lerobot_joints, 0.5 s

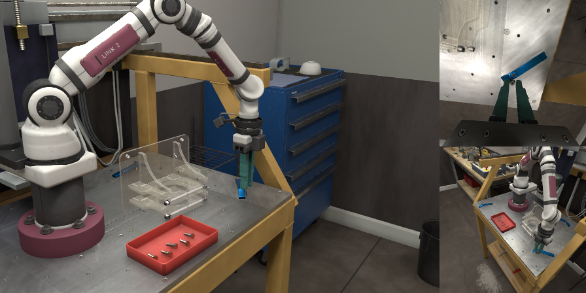R joints 26 48 90 -13 48 50, 405 -199 34, 0 0 -100, 100 4 0, 14. Camera -449 -737 483, 76 56 -33, 59 -81 1
{"j1.pos": 26.0, "j2.pos": 48.3, "j3.pos": 90.2, "j4.pos": -13.0, "j5.pos": 48.3, "j6.pos": 49.6, "grip.pos": 17}

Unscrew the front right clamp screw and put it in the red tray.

{"j1.pos": 26.1, "j2.pos": 48.1, "j3.pos": 90.9, "j4.pos": -12.7, "j5.pos": 47.6, "j6.pos": 91.4, "grip.pos": 2}
